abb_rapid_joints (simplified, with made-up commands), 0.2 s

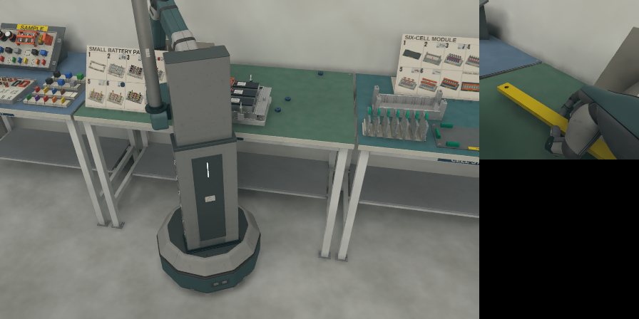R joints -14 51 106 -20 37, 646 174 857, 11 40 -91, 97 -26 1, 10, tips 18 29 106, 18 64 108, 6 45 63. Torso joints 683. Base. Camera -1541 209 1947, 76 -19 -63, -26 -97 -1
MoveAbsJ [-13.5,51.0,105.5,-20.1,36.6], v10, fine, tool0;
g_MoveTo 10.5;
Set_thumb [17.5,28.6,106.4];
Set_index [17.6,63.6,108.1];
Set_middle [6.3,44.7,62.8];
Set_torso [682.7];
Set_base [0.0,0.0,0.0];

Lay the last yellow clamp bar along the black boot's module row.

MoveAbsJ [-13.6,49.3,106.2,-19.0,36.6], v80, fine, tool0;
g_MoveTo 0.0;
Set_thumb [17.3,31.6,104.0];
Set_index [18.9,56.5,104.4];
Set_middle [6.3,44.9,62.4];
